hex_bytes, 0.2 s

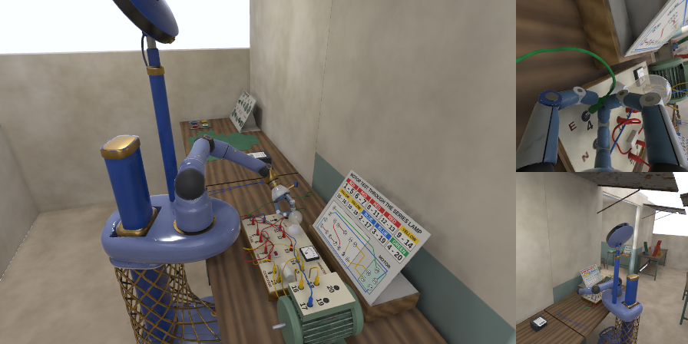R 166 829 1104, 49 57 -66, -53 -41 -74, 8, tips 0 -14 134, 7 7 131, -7 8 131. Base. Camera 909, 0 48 88, 100 -1 0

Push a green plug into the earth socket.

7D6812823800800800FFF800800800800800800800800800800800800
